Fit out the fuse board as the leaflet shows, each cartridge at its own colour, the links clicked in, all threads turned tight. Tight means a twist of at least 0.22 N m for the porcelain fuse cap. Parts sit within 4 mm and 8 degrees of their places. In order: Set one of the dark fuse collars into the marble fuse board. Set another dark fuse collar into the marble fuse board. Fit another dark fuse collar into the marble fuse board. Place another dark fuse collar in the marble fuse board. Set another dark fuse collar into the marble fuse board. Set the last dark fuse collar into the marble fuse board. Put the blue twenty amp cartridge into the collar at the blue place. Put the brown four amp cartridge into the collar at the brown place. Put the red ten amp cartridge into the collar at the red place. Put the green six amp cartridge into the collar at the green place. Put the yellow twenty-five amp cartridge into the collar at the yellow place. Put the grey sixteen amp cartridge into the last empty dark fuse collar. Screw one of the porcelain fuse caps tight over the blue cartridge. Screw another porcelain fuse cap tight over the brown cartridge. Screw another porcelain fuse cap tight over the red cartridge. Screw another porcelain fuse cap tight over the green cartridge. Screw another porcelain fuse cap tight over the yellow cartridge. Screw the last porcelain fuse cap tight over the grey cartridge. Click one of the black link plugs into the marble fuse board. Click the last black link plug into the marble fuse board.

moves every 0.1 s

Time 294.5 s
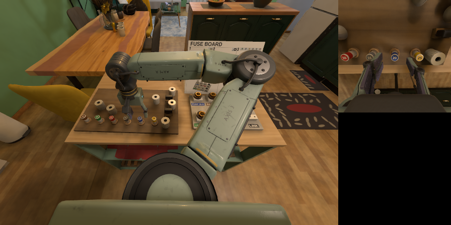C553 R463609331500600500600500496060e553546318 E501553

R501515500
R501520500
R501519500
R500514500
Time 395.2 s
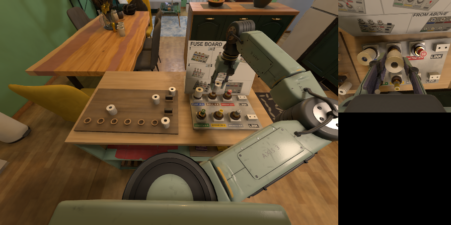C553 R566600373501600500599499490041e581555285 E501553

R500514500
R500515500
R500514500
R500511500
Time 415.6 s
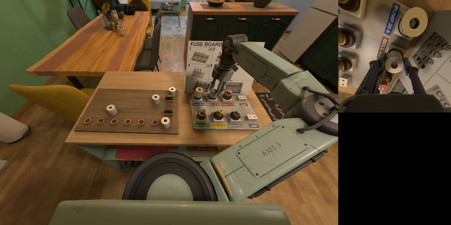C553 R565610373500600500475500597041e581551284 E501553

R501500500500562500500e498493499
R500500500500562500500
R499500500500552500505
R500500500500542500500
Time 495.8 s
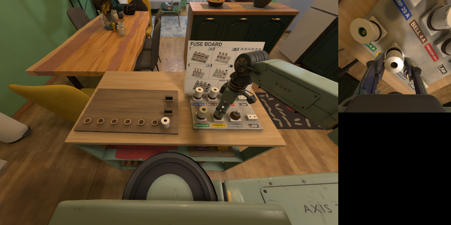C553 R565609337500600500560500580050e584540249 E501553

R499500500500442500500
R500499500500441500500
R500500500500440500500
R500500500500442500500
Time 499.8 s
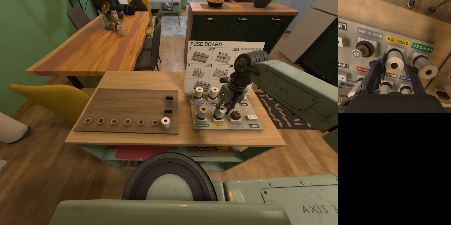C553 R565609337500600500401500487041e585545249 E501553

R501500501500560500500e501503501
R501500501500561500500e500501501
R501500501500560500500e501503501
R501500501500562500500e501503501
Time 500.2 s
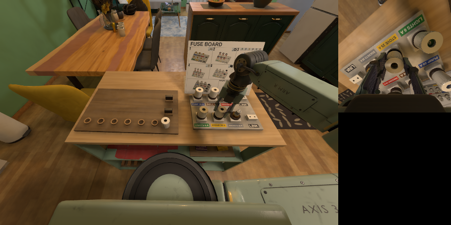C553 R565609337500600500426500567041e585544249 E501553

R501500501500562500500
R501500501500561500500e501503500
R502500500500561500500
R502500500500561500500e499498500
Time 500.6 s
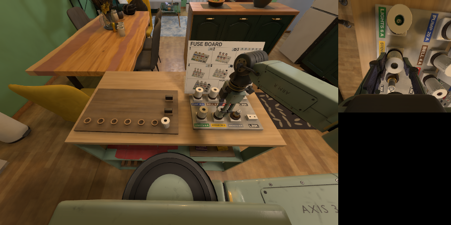C553 R565609337500600500493500600041e585544249 E501553

R502500500500560500500e501503499
R501500500500556500500
R501500500500536500500
R501500499500514500500
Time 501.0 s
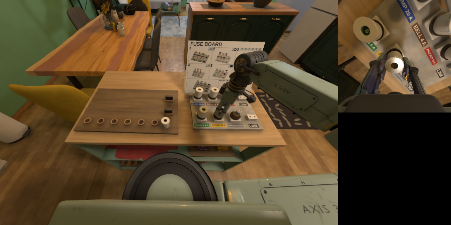C553 R565609337500600500563500578041e585543249 E501553

hold
hold
R501500499499494499510
R501500499499486499509
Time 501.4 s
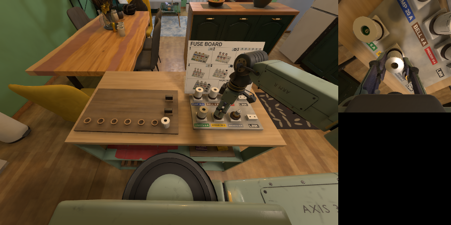C553 R565609337500600500561500579042e585543249 E501553

R501500500500467500500e505514500
R500500500500450500500
R500500500500442500500
R499500500500440500500
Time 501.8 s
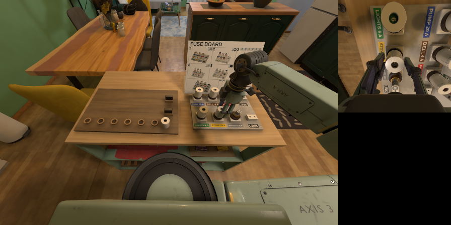C553 R565609337500600500493500600050e587549249 E501553

R500500500500439500500
R500501500500440500500
R500500500500440500500
R500500500500439500500
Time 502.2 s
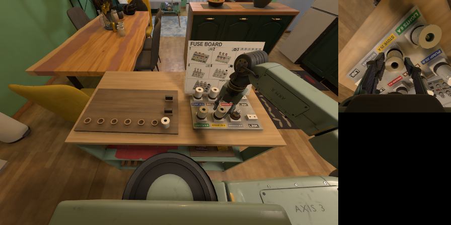C553 R565609337500600500427500569050e588555250 E501553

R500500500500439500500e503517503
R500500500500439500500
R500500500500440500500
R500500500500439500500
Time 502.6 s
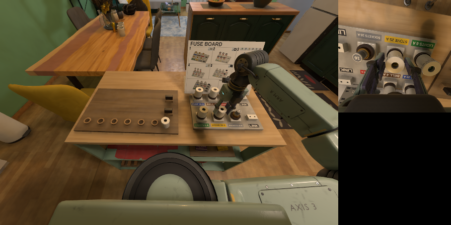C553 R565609337500600500402500478050e589561251 E501553

R500500500500440500500e500499500
R500500500500439500500e499493500
R500500500500440500500
R500501500500438500500
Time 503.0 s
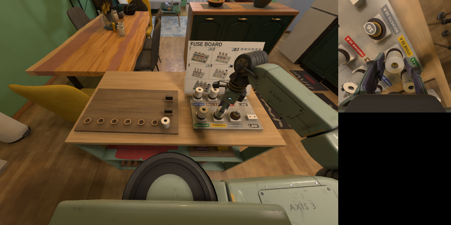C553 R565609337500600500445500417050e589561251 E501553

R500501501500440500500e500499500
R500500500500440500500e499493499
R500499500500439500500
R500500500500440500500
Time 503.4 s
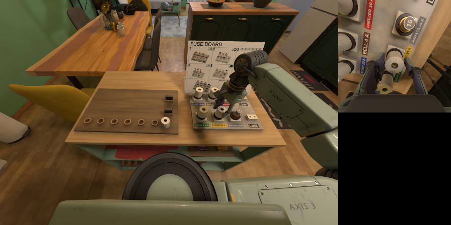C553 R565609337500600500538500407050e589562251 E501553

R500500500500440500500e500499499
R500500500500443500500e499492498
R500500500500464500500
R500500500500485500500
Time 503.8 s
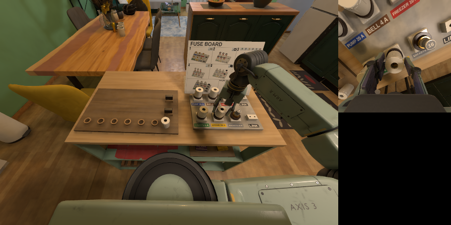C553 R565609337500600500586500449050e589561251 E501553

hold
hold
R500500500500506500487
R500500500500514500500
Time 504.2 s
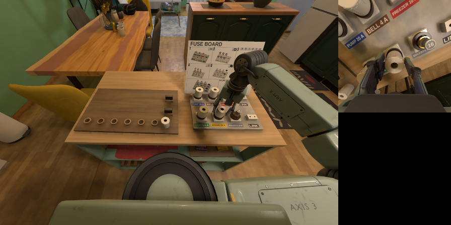C553 R565609337500600500584500445049e589561251 E501553

R500500500500532500500
R500500500500550500500
R500500500500560500500
R500500500500561500500
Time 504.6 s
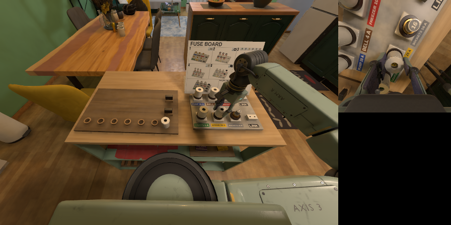C553 R565609337500600500529500404041e589557250 E501553

R500500500500560500494
R500500500500561500500
R500500501500561500500
R500500501500560500500
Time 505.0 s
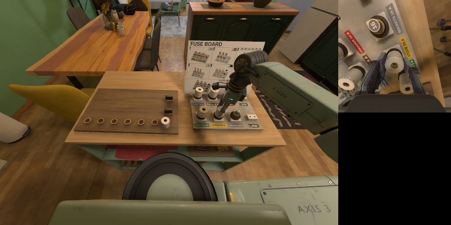C553 R565609337500600500445500416041e587551249 E501553

R500500501500560500500
R500500501500561500500
R500500501500561500500e496487500
R501500501500560500500e499496501
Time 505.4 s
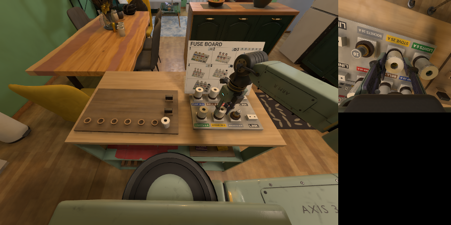C553 R565610337500600500401500487041e585545249 E501553

R501500501500561500500e499498501
R501500501500560500500e501504501
R501500501500560500500
R501500501500561500500e501502500
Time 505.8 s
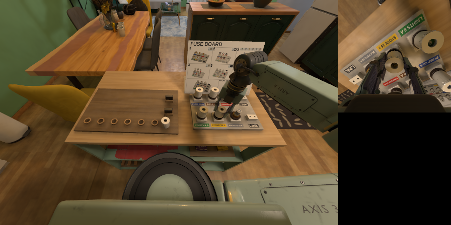C553 R565610337500600500425500566041e585544249 E501553

R501500501500561500500e501503500
R501500500500562500500
R501500500500561500500e500500500
R501500500500560500500e501502500
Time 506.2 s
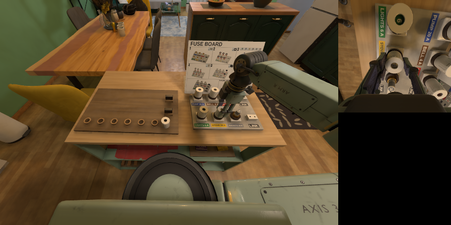C553 R565610337500600500493500600041e585544249 E501553

R501500500500561500500e501502500
R501500500500557500500e501502500
R501500500500536500500
R501500500500515500500
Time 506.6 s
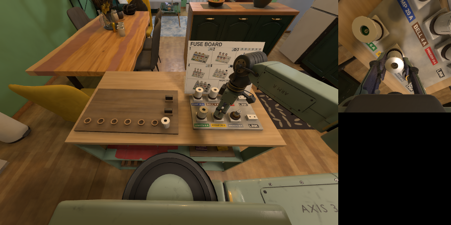C553 R565610337500600500563500578041e586545249 E501553

hold
hold
R501500500500494500510
R501500500500486500509
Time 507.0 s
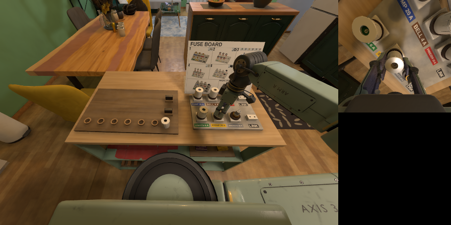C553 R565610337500600500560500580041e586545249 E501553

R501500500500467500500
R501500500500449500500
R501500500500440500500e506521501
R501500500500438500500
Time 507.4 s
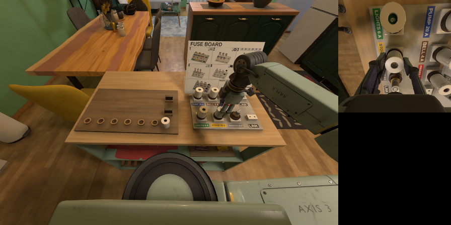C553 R565610337500600500494500600045e587550249 E501553

R500501500500438500500
R500501500500439500500
R500500500500438500500
R500500500500439500500
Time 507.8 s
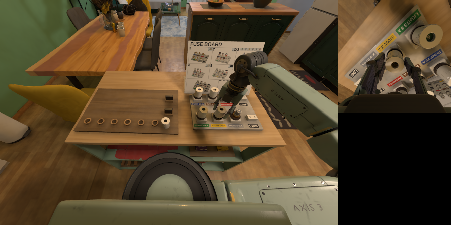C553 R565610337500600500420500559050e589557250 E501553

R500500500500440500500
R499500500500440500500
R500500500500440500500
R500500500500439500500
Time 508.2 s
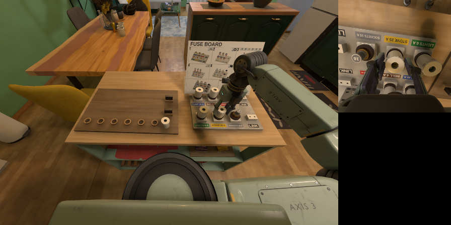C553 R565610337500600500403500478050e589561251 E501553

R500500500500438500500e500500500
R500500500500440500500e499495500
R500500500500440500500
R500500500500440500500
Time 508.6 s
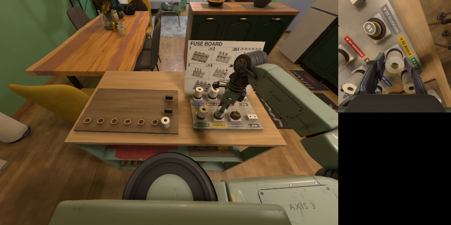C553 R565609337500600500445500417050e589562251 E501553

R500500500500440500500e500496498
R500500500500440500500
R500500500500440500500
R500501500500439500500
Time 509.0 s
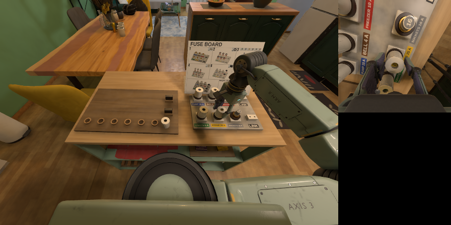C553 R565610337500600500537500407050e590563251 E501553

R500500500500438500500e499494499
R500500500500443500500e499490497
R500499500500463500500
R500500500
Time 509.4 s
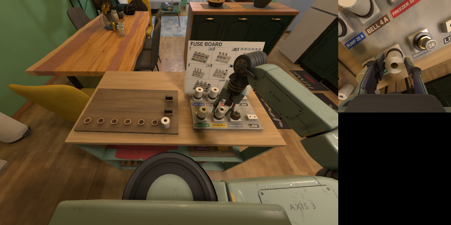C553 R565610337500600500585500448050e589561251 E501553

hold
R500500500500500500500
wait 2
R500500500500506500487
R500500500500514500500
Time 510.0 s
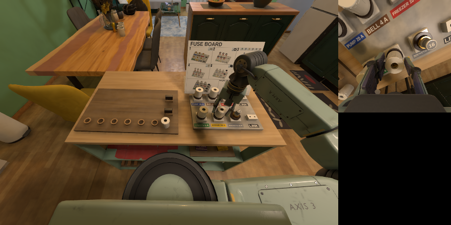C553 R565610337500600500583500445047e589561251 E501553

R500500500500533500500
R500500500500550500500
R500500500500561500500
R500500500500561500500
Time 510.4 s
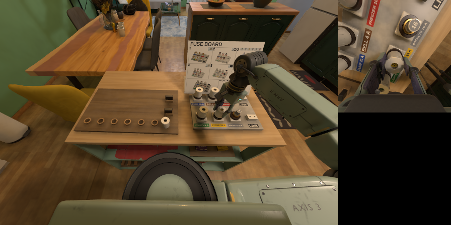C553 R565610337500600500528500404041e589558250 E501553

R500500500500563500494
R500500500500563500500
R500500501500562500500
R500500501500563500500
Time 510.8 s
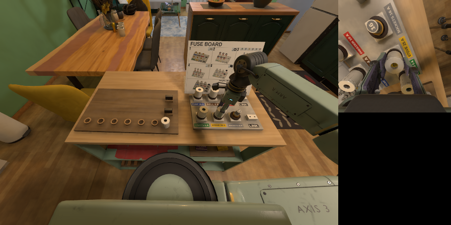C553 R565610337500600500452500412041e588552249 E501553

R500500501500561500500
R500500501500562500500
R500500501500561500500e496487500
R501500501500562500500e498495501
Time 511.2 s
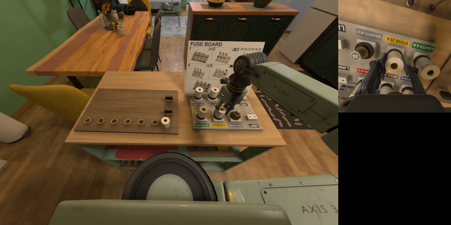C553 R565610337500600500400500491041e586545249 E501553

R501500501500563500500
R501500501500563500500e500501501
R501500501500562500500e501502501
R501500501500562500500e502504501
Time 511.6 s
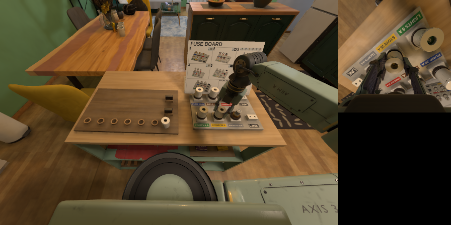C553 R565610337500600500431500572041e585545249 E501553

R501500501500562500500e501502500
R502500501500562500500
R502500500500563500500e500501500
R502500500500560500500e501502498
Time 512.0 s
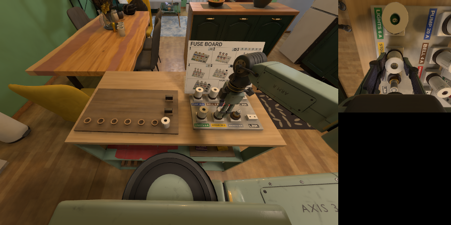C553 R565610337500600500512500599041e585544249 E501553

R502500500500550500500
R501500500500540500500
R501500500500528500500
R501500500500520500500
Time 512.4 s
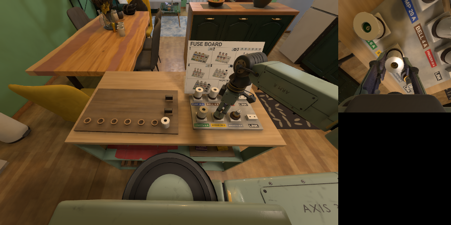C553 R565610337500600500558500581041e584542249 E501553

R500500500500511500500
hold
hold
R499500501500501500515
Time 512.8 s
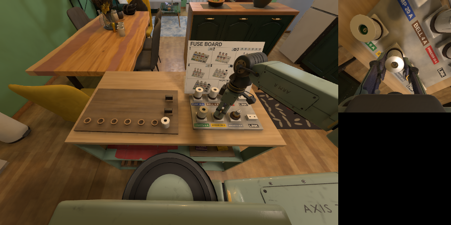C553 R565610337500600500563500578041e584541249 E501553

hold
hold
hold
hold
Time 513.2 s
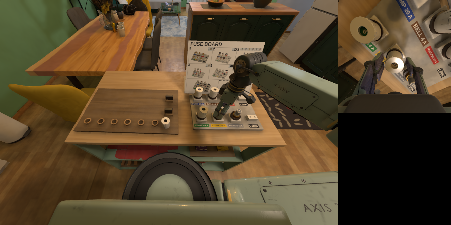C553 R565610337500600500563500577056e584541249 E501553

hold
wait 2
R500491500e503508500
R499481500e504510500
R492466499500498500500e500499500
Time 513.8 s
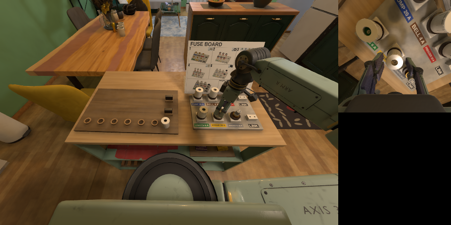C553 R564605337500600500563500577056e585543249 E501553

R483457497500493500500
R469466496500478500500
R459482495500462500500
R456495495499452500500
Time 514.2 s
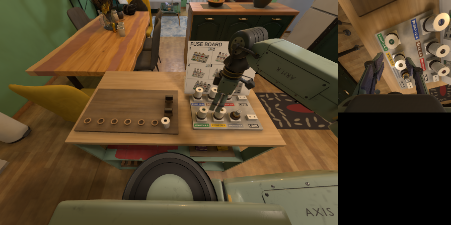C553 R553594336500600501538499592056e584540250 E501553

R460500494499450500500e505515517
R462503495500448500500
R464504495500449501500e502510517
R464504495500449500500
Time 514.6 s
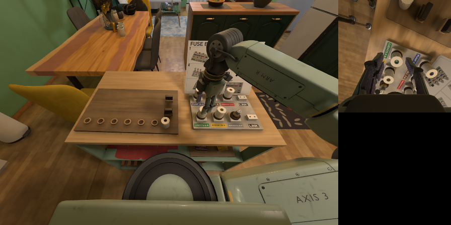C553 R535594333500600500458500591056e585545258 E501553

R464503495500449500500
R464503495500449500500
R463503495499448501500
R463503495499449501500
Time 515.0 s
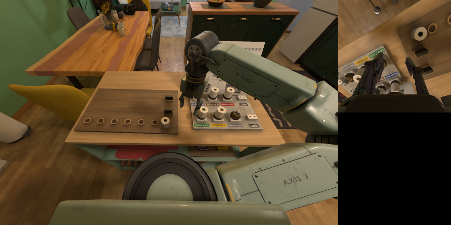C553 R520595331500600500408500539056e585549268 E501553

R463504495500448501500e493509532
R462507495500449500500
R461510495500451500500e488495530
R463516495500462500500e488494527
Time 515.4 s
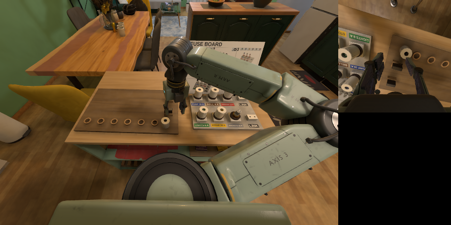C553 R504599329501600500405501470056e582551282 E501553

R468519495500477501500e489499524
R477521496500489501500
R488519498
R495515499
